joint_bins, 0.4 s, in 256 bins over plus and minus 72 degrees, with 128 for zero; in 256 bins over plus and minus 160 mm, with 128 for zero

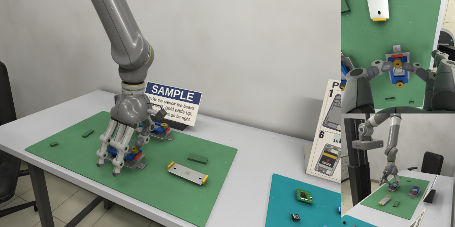R joints -5 56 -31 114 54 33 99, 493 -174 875, 0 0 -100, -100 1 0, 18, tips 0 -23 158, 30 94 176, 0 19 160, -30 94 176. Torso joints 915. Camera 59 -571 1254, 77 49 -41, 56 -83 6

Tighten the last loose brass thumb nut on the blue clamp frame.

144 122 146 128 104 116 66 39 128 128 128 128 140 121 128 129 128 128 141 121 128
